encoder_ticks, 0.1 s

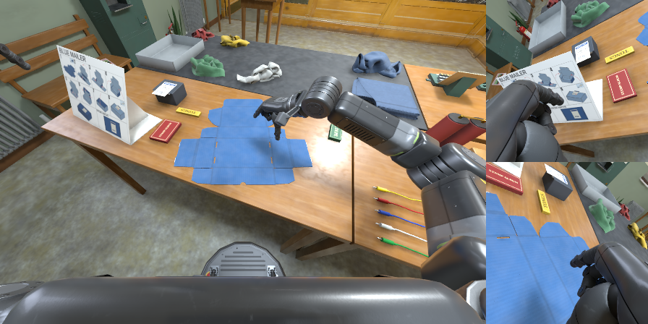R joints 70 42 -65 108 59 -60 24, 518 -80 151, 14 11 -98, 76 63 17, 72, tips 15 -12 123, 15 106 124, 6 44 74, -10 40 66, -21 39 60. L joints 16 107 16 101 104 -79 15, 389 463 386, 0 0 -100, -100 0 0, 72, tips 15 12 123, 15 -106 124, 6 -44 75, -10 -40 66, -21 -39 60. Torso joints 288. Base. Head 0 53. Camera 87 2 547, 57 0 -82, 0 -100 0
2845,2525,1307,3282,2716,1363,2324,72,15,-12,123,15,106,124,6,44,74,-10,40,66,-21,39,60,2230,3263,2226,3194,3228,1152,2219,72,15,12,123,15,-106,124,6,-44,75,-10,-40,66,-21,-39,60,288,0,0,2048,2049,2647

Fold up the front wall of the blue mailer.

2846,2521,1305,3270,2736,1369,2298,72,15,-12,123,15,106,124,6,43,75,-10,40,66,-21,39,60,2241,3246,2221,3210,3216,1159,2220,69,15,9,124,15,-103,125,6,-44,75,-10,-40,66,-21,-39,60,288,0,0,2048,2051,2646
